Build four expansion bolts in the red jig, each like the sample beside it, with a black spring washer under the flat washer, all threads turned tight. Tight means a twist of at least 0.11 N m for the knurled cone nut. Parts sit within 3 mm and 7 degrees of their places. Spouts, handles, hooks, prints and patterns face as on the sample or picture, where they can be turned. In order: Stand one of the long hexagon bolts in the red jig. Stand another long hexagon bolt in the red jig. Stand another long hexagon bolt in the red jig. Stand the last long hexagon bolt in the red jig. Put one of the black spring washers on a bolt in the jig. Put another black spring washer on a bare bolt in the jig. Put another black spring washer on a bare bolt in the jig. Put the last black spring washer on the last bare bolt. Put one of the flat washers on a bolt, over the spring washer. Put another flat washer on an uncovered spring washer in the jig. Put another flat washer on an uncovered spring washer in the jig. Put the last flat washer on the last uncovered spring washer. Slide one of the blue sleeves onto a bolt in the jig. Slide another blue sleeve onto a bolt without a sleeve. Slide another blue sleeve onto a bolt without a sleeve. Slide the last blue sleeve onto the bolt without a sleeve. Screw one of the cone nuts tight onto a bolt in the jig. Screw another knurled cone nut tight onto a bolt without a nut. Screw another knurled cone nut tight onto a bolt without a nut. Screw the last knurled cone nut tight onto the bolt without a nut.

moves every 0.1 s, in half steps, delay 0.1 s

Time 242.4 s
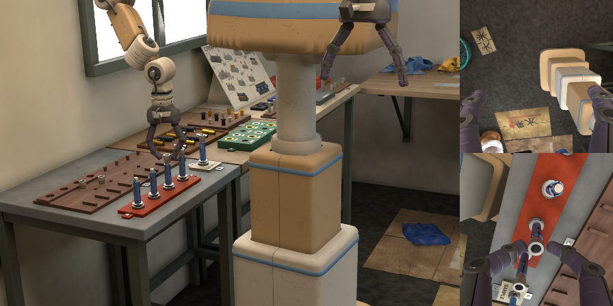C518 R454638677501600501401500516026t500478646i500521647e422530709 L559559537500600500416500554126t500575646i500426647e610481527

R504498503500492500500
R503498501500456500500
R503498501500418500500
R501496502499400498500
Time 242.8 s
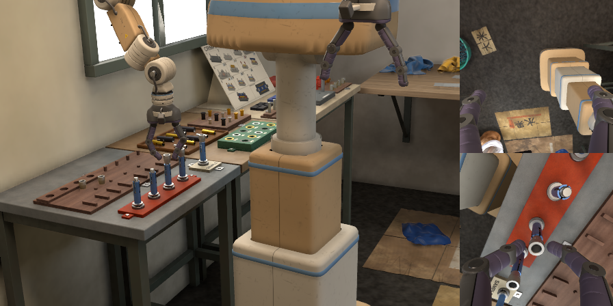C518 R454638677500600502400501494027t500478646i500521647e422530709 L559559537500600500416500554126t500575646i500426647e610481527

R501496502499398498500e493496490
R501498502499398498500
R501498502499396498500
R504498503499396498500
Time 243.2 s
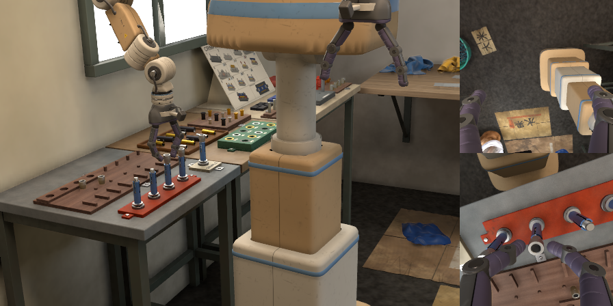C518 R453637677501600501433502426027t500478646i500521647e421530708 L559559537500600500416500554126t500575646i500426647e610481527

R503498501499396498500
R501498502499398498500
R501498502500396500500
R503498501500396500500
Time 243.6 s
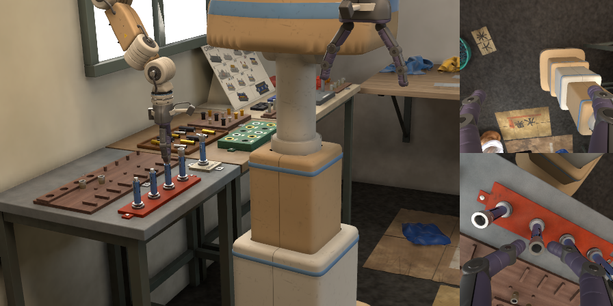C518 R453638677501600501505501400027t500478646i500521647e420530708 L559559537500600500416500554126t500575646i500426647e610481527

R503498501499396498500
R501498502499396498500
R501498502499394498500
R503498501499394498500
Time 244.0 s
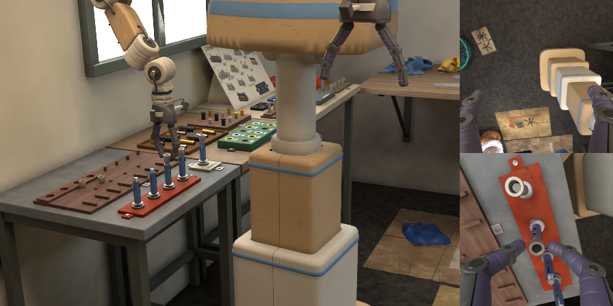C518 R454638677501600501574500433027t500478646i500521647e420530707 L559559537500600500416500554126t500575646i500426647e610481527

R503498501500396500500
R503498501500396500500
R503498501499396498500
R502498504499396498500
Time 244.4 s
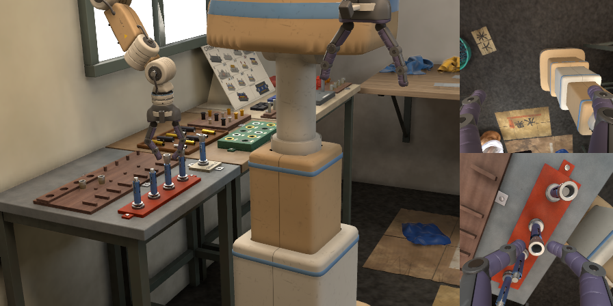C518 R454638677500600502600499505027t500478646i500521647e420530707 L559559537500600500416500554126t500575646i500426647e610481527

R502498504499396498500
R503498501499398498500
R502496499499396498500
R501496502500398500500e494498492
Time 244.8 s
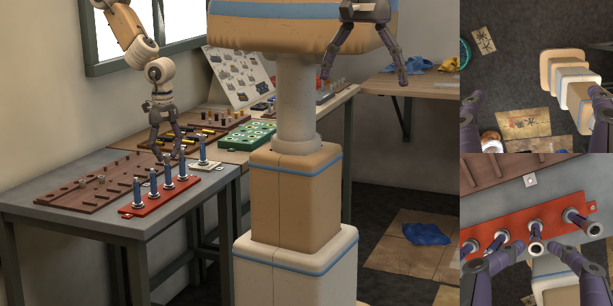C518 R454638677501600502567498574027t500478646i500521647e419530706 L559559537500600500416500554126t500575646i500426647e610481527

R501498502500396500500
R503498501499398498500
R503498501499396498500
R501498502499398498500
